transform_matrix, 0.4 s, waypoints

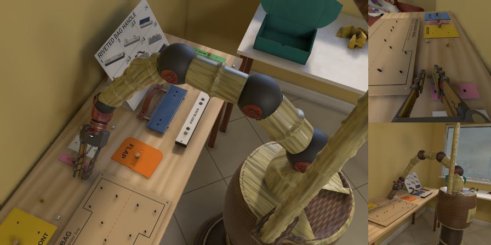R 589 436 29, -29 68 -68, 92 40 1, 24. Base. Camera -32 624 1172, 38 -45 -81, -69 -72 7
matrix: -0.276 0.918 -0.285 0.589 0.619 0.397 0.677 0.436 0.735 0.010 -0.678 0.029; gripper: 0.024
base: 0.000 0.000 0.000

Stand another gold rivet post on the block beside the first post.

matrix: -0.274 0.918 -0.287 0.588 0.627 0.397 0.670 0.435 0.729 0.004 -0.684 0.031; gripper: 0.000
